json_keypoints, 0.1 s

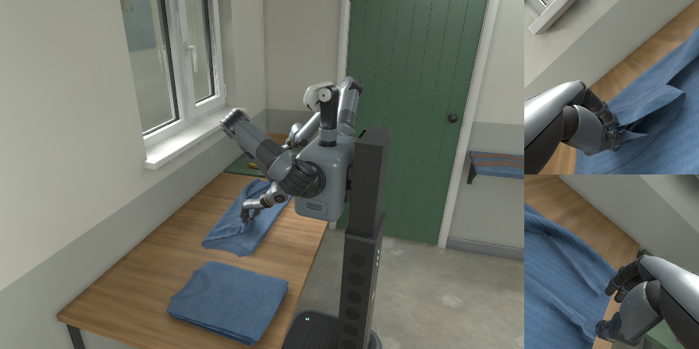R 427 -446 127, -8 0 -100, 99 7 -8, 38, tips 17 20 123, 26 74 124, 6 74 124, -15 74 121. L 375 29 71, 23 3 -97, -97 -9 -23, 0, tips 16 -39 124, 24 -53 125, 6 -52 126, -13 -48 121. Base. Camera -300 1207 895, 42 -81 -41, -90 -44 -3
{"right": {"points": [437.2, -445.4, 246.9, 398.5, -448.1, 129.7, 456.1, -443.9, 124.9], "thumb": [16.6, 19.7, 123.5], "index": [26.0, 74.2, 124.3], "middle": [5.6, 73.9, 124.4], "ring": [-15.0, 74.0, 121.3]}, "left": {"points": [347.9, 26.0, 187.7, 365.8, 28.3, 68.6, 385.1, 30.2, 73.2], "thumb": [15.5, -38.9, 124.3], "index": [24.0, -53.3, 125.2], "middle": [5.6, -51.9, 126.5], "ring": [-12.6, -47.6, 121.3]}, "base": [0.0, 0.0, 0.000]}

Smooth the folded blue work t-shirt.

{"right": {"points": [454.1, -439.4, 237.8, 420.8, -439.8, 119.7, 472.1, -438.3, 116.4], "thumb": [16.6, 23.7, 123.5], "index": [26.0, 70.2, 124.3], "middle": [5.6, 69.9, 124.4], "ring": [-15.0, 70.0, 121.3]}, "left": {"points": [347.1, 26.1, 183.6, 364.9, 28.4, 64.5, 384.3, 30.3, 69.1], "thumb": [21.2, -74.5, 106.8], "index": [21.9, -33.5, 115.5], "middle": [5.6, -38.4, 119.1], "ring": [-12.2, -48.2, 121.3]}, "base": [0.2, 0.0, 0.000]}
